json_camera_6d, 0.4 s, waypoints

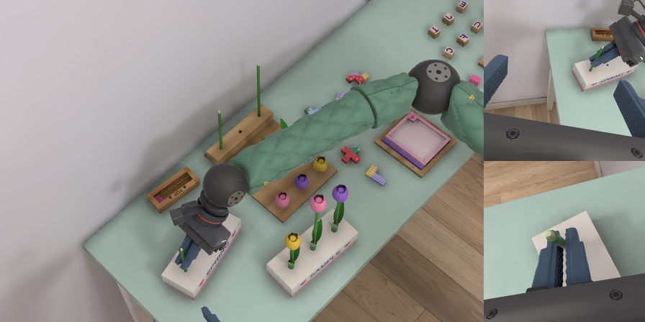R -122 210 1614, -43 78 46, -70 -61 38, 5. L -113 292 1326, -43 -37 82, 88 -39 28, 110. Base. Camera 2390, -3 -51 -86
{"right": {"position": [-0.122, 0.210, 1.614], "rotation": [-0.576, 0.156, -0.803, -0.698, -0.606, 0.382], "gripper": 0.005}, "left": {"position": [-0.113, 0.292, 1.326], "rotation": [-0.214, -0.843, -0.494, 0.878, -0.387, 0.280], "gripper": 0.110}, "base": [0.000, 0.000, 0.000]}

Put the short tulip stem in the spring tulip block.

{"right": {"position": [-0.121, 0.211, 1.617], "rotation": [-0.577, 0.159, -0.801, -0.697, -0.607, 0.381], "gripper": 0.000}, "left": {"position": [-0.114, 0.292, 1.326], "rotation": [-0.213, -0.842, -0.495, 0.878, -0.387, 0.280], "gripper": 0.110}, "base": [0.000, 0.000, 0.000]}
